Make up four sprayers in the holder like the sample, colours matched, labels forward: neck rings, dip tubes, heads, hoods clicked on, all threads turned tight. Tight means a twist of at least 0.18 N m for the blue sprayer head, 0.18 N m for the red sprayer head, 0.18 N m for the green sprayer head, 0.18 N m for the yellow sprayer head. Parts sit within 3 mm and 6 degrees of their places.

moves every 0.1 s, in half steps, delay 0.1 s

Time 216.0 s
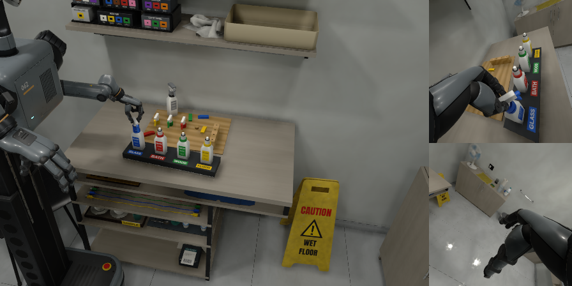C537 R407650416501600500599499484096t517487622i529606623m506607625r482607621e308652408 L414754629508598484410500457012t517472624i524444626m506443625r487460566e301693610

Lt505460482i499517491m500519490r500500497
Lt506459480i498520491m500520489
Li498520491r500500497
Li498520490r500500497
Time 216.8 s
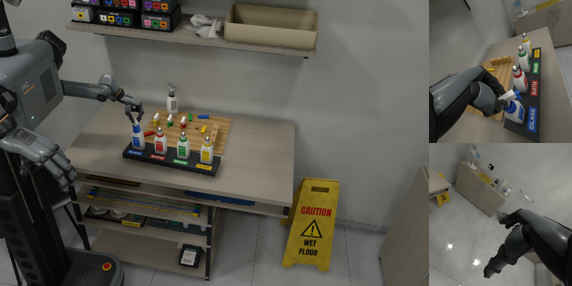C537 R407650416501600500599499484096t517487622i529606623m506607625r482607621e308652408 L414754629507599484408500461007t517468624i524444625m506445625r487459560e301692613

L501500502498534501500r500499498
L501500502498536501500
L501500502500536500500
L501498502500534500500t505460480m500519489r500499499
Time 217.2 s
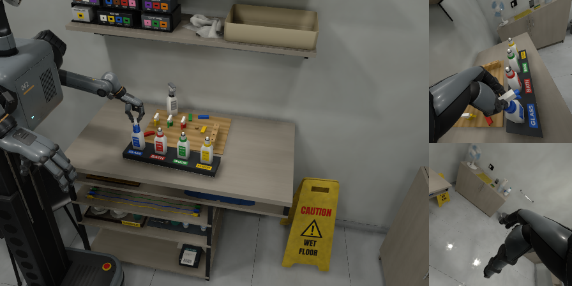C537 R407650417501600500599499484096t517487622i529606623m506607625r482607621e308652408 L414754629503598483401500483007t517468624i524444625m506445625r487459558e302684624

L501498502500534500500
L503498500500536500500
L501498502500536500500
L501498502500536500500
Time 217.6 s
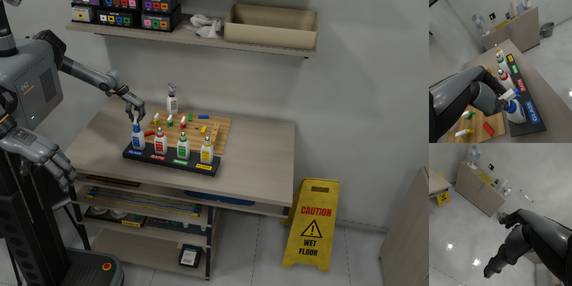C537 R407650416501600500599499484096t517487622i529606623m506607625r482607621e308652408 L414754629498599483400500509007t518468624i524443625m506446624r487458557e308672639

L501498502500536500500e547450545
L502498499498536501500t502461480i498523489m500517490r500499499e537476528
L502498499500536500500e527502513
L502498499500538500500e518518504
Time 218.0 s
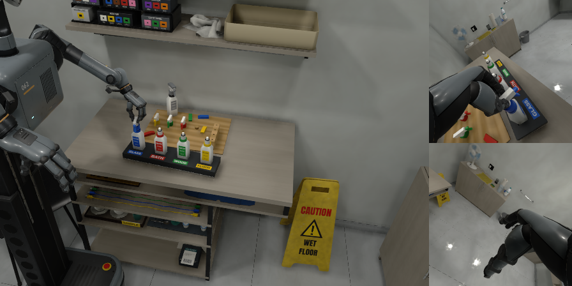C537 R407650416501600500599499484096t517487622i529606623m506607625r482607621e308652408 L414754629494598484406500534007t520468624i524442625m506448624r486457557e317662648

L500498500501538502500
L499498498501538502500t499460480m500515492
L500498500501538502500
L500498500500536500500
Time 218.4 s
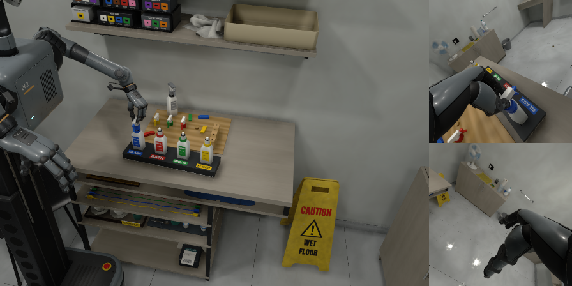C537 R407650417501600500599499484096t517487622i529606623m506607625r482607621e308652408 L414754629490599486418500557007t522469624i525441625m506449624r486457556e322665650

L499498498500524500500t497460479i498523489m500512492
hold
Lt494460479i498524489m500510493
hold
L497498500501508502500
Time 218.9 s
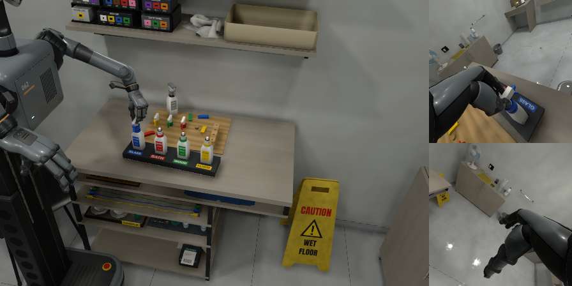C537 R407650417501600500599499484096t517487622i529606623m506607625r482607621e309652408 L414754629489599487426500567007t523468624i525441625m506450623r486457556e325666651

L499498498501520502500
L499498498501534502500t493460479
L500498500500540500500
L500498500500540500500
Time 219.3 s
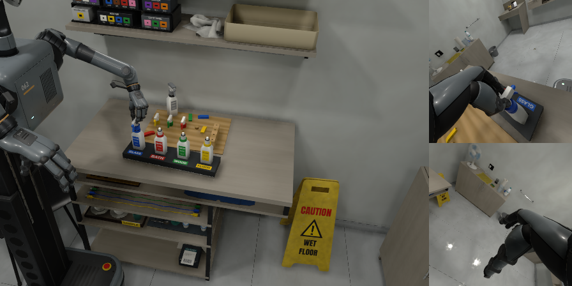C537 R407650416501600500599499484096t517487622i529606623m506607625r482607621e309652408 L414754629487599489436500577007t524468624i525440625m506450623r486457556e329668652

L498498501501528502500t491460479m500509495
hold
Lt489460479m500507497
hold
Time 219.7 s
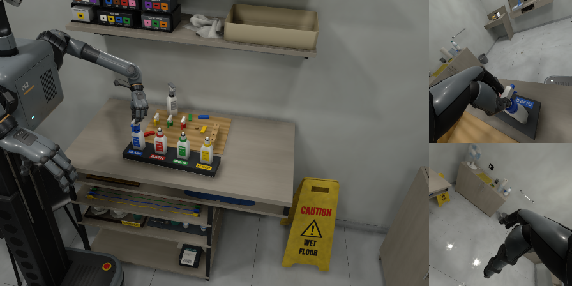C537 R407650416501600500599499484096t517487622i529606623m506607625r482607621e308652408 L414754629486599491446500584006t525469624i525440625m506452622r486457556e332668652

L498498501501504502500t494467485i498519492m500505497
L498498501501490502500t495489497i500507498m500502499
L497498502501476502500t500501500i500499500m500499500
L496498501500468500500t500501500m500499500e475486496
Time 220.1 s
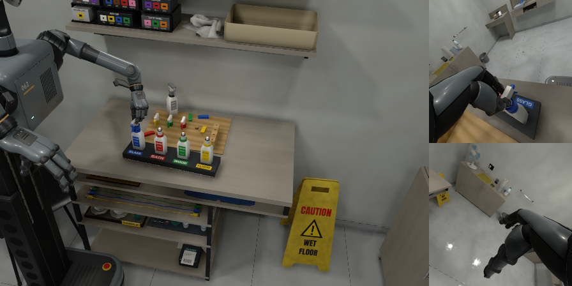C537 R407650416501600500599499484096t517487622i529606623m506607625r482607621e308652408 L414754629486599490440500580007t525469624i525440625m506451623r486457556e329668652

L496498501500464500500t500502500i500498500m500498500
L497500500500462500500t500502499i500497500m500498499
L500500500500462500500t498504500i501495500m500493500r500501502
L500500500500462500500t495509499i501491499m500481500r500502505
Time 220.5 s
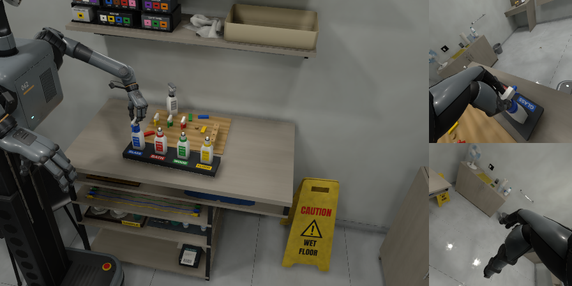C537 R407650416501600500599499484096t517487622i529606623m506607625r482607621e308652408 L414754629489599487421500561013t525472624i525437625m506448623r486457556e323665650

L500496500500464500500t494511500i501489499m500478501r500503506
L500478500500476500500t494506500m500484501r500502507e471498487
L505460507i500496500m500493501r500501505e473512483
L529466531505496497500r500500504e490538483
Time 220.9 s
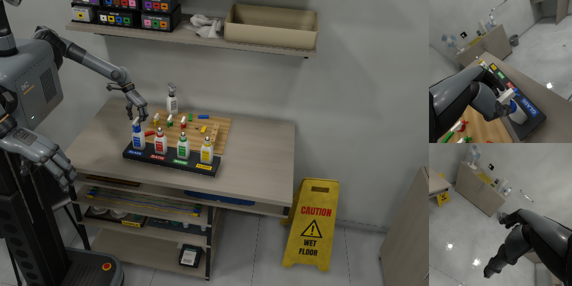C537 R407650416501600500599499484096t517487622i529606623m506607625r482607621e308652408 L414751629492599485410499543039t519482624i526426625m506426624r487460564e317665647

L554482552508494494500e522542496
L566494568511492495500
L567498573512492496500
L562498573514490495500
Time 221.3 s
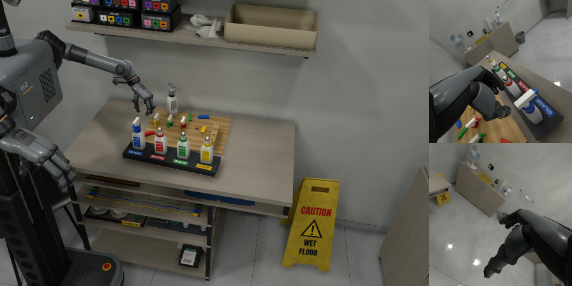C537 R407650416501600500599499484096t517487622i529606623m506607625r482607621e308652408 L425747641496599491408500539039t518481624i526426625m506426624r487460566e324671648

L553494568515490494500
L541494554511492495500
L530494538508494497500
L516498518t499500500
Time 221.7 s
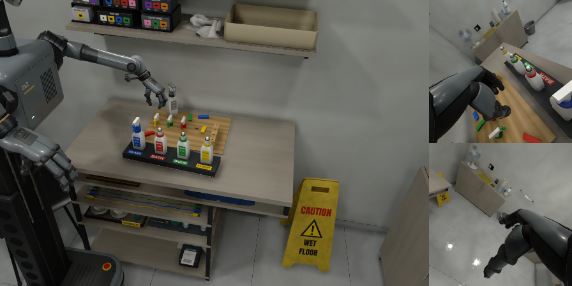C537 R407650416501600500599499484096t517487622i529606623m506607625r482607621e308652408 L436747654499600498406500533039t517481624i526426625m506426624r487460566e331673651

L505500507
L500500500502500499500
hold
hold
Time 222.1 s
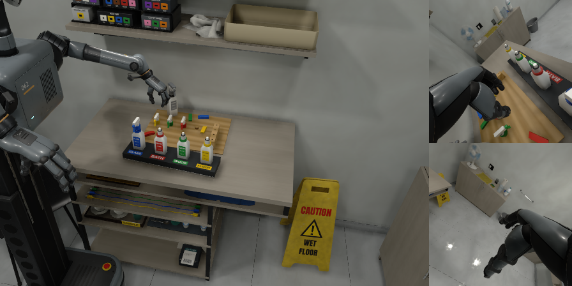C537 R407650416501600500599499484096t517487622i529606623m506607625r482607621e308652408 L437746656500600500405500532039t517481624i526426625m506426624r487460566e332673651

hold
R500510500e500510500 L500510500e500508500
R500526500e500526500 L500528500e500526500
R500542500e500540500 L500542500e500540500
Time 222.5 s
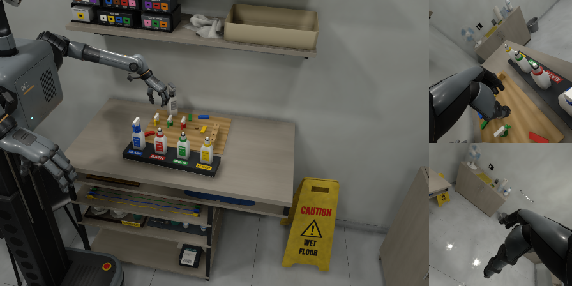C537 R407651416501600500599499484096t517487622i529606623m506607625r482607621e308653408 L437747656500600500405500532039t517481624i526426625m506426624r487460566e332673651

R500548500e498546501 L500548500e500546500
R500550500e498548501 L500550500e502546499
R500544500e500544500 L500544500e502542499
R500532500e502534499 L501530502e498534501
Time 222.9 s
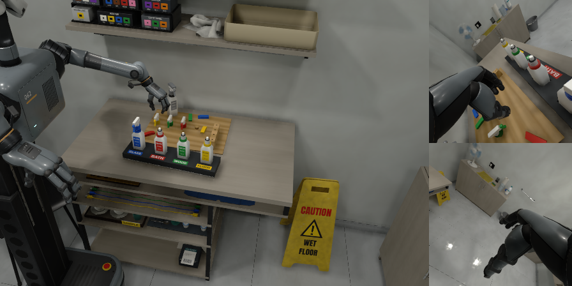C537 R407661416501600500599499484096t517487622i529606623m506607625r482607621e308662408 L437757656500600500405500532039t517481624i526426625m506426624r487460566e332683650

Re503520498 Le497520502
L500502500
hold
hold
